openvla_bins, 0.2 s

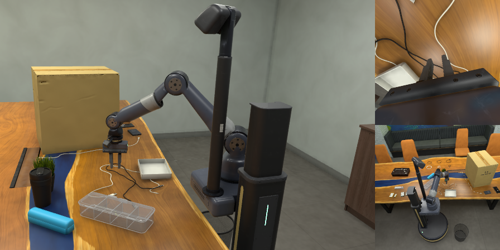R -343 193 1536, -6 96 28, -100 -4 -8, 24. Camera 1491, 6 -95 -29

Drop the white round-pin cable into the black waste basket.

108 134 140 130 96 118 56
